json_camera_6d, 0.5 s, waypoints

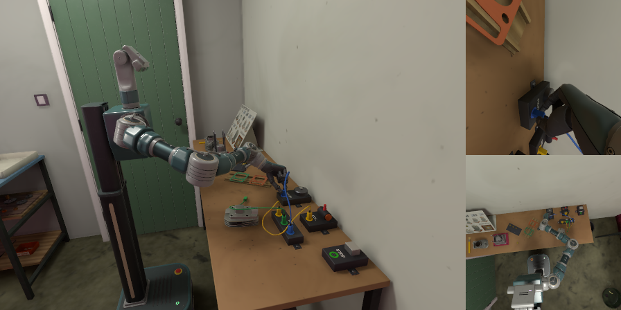R 216 152 1085, 33 86 -40, 86 -11 49, 1, tips 15 36 123, 16 59 125, 7 45 63, -10 43 56, -22 42 50. Base. Camera 581, -5 -94 -35
{"arm": {"position": [0.216, 0.152, 1.085], "rotation": [-0.379, 0.505, 0.776, 0.864, -0.107, 0.491], "gripper": 0.001, "thumb": [0.015, 0.036, 0.123], "index": [0.016, 0.059, 0.125], "middle": [0.007, 0.045, 0.063], "ring": [-0.010, 0.043, 0.056], "little": [-0.022, 0.042, 0.050]}, "base": [0.000, 0.000, 0.000]}

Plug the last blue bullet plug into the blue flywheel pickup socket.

{"arm": {"position": [0.215, 0.149, 1.083], "rotation": [-0.387, 0.504, 0.772, 0.865, -0.091, 0.493], "gripper": 0.000, "thumb": [0.019, 0.064, 0.110], "index": [0.022, 0.027, 0.109], "middle": [0.006, 0.045, 0.063], "ring": [-0.010, 0.043, 0.056], "little": [-0.021, 0.041, 0.051]}, "base": [0.000, 0.000, 0.000]}
